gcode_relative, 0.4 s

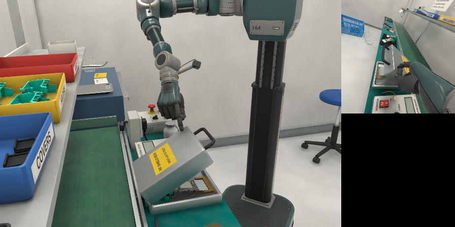R 549 -127 178, -2 26 -97, 94 35 8, 0, tips 33 78 94, 29 109 122, 5 40 64, -10 37 59, -22 37 54. Camera 1341 334 568, -79 -50 -36, -52 85 -3

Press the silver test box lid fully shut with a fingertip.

G91 G1 X-4.6 Y4.4 Z-6.4 A-2.5 B0.2 C0.9 S0.0
M100 (index) 0.4 0.9 -0.6
